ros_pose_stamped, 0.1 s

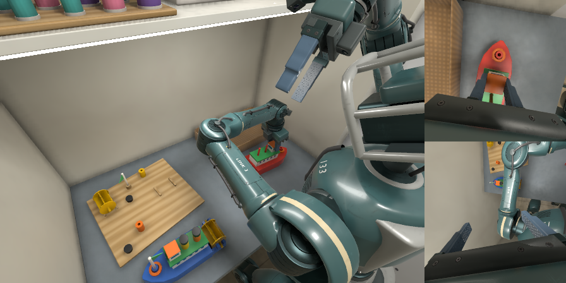R 196 159 544, -5 54 -84, 24 -81 -54, 110. L 389 -138 100, -1 -23 -97, -99 11 -1, 35. Base. Camera 18 450 710, 60 -42 -68, -56 -83 2
right_pose: {position: {x: 0.1962, y: 0.1592, z: 0.5436}, orientation: {x: -0.951, y: -0.124, z: -0.012, w: 0.283}}
right_gripper: {position: 0.1100}
left_pose: {position: {x: 0.3889, y: -0.1379, z: 0.1004}, orientation: {x: 0.661, y: -0.741, z: 0.083, w: 0.084}}
left_gripper: {position: 0.0351}
base: {forward: 0.0000, left: 0.0000, turn_left: 0.000}

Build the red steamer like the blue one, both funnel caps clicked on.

right_pose: {position: {x: 0.1962, y: 0.1592, z: 0.5433}, orientation: {x: -0.951, y: -0.124, z: -0.012, w: 0.283}}
left_gripper: {position: 0.0461}
